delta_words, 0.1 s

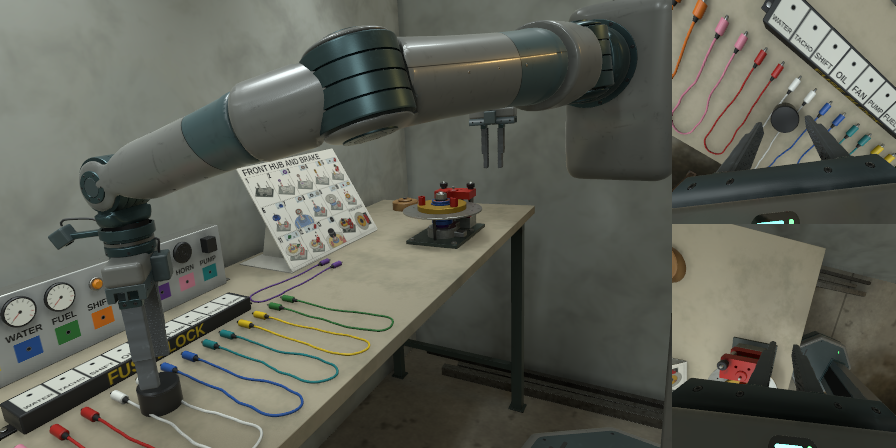R 461 211 1432, 0 100 0, 86 0 -51, 30. L -287 325 598, 0 100 0, -19 0 98, 77. Base. Camera 394, -2 24 97, 100 9 0

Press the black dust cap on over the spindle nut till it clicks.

R right 0 tipaway 0 L left 2 down 25 away 2 B500500500
